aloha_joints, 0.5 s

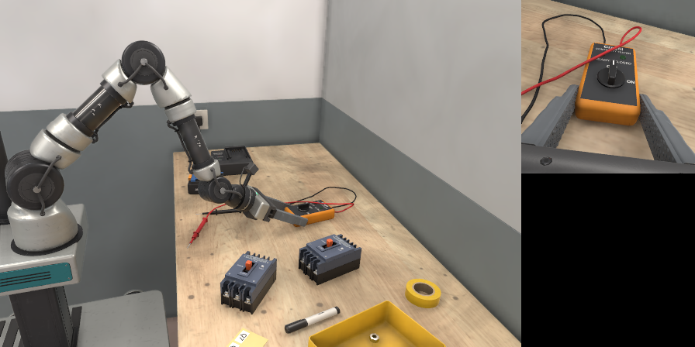R joints -14 44 -19 120 -16 -46 -160, 670 15 22, 88 11 -47, 12 -99 0, 76. Torso joints 196. Camera 258 -973 617, 27 88 -40, 96 -29 0
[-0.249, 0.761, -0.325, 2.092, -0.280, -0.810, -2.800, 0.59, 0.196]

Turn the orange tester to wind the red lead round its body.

[-0.433, 0.507, -0.464, 2.152, -0.171, -0.648, -2.637, 0.51, 0.196]
